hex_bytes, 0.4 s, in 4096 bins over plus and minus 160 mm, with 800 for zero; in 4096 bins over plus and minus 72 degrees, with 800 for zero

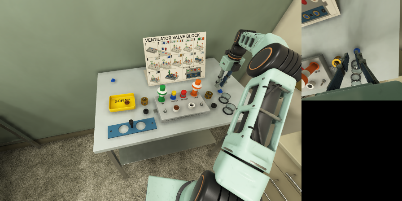R 430 542 613, -1 100 0, 97 1 22, 24. Base. Camera 610, 0 75 66, 100 0 0

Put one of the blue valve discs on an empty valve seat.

7AF8E189D800800800D3C800800800
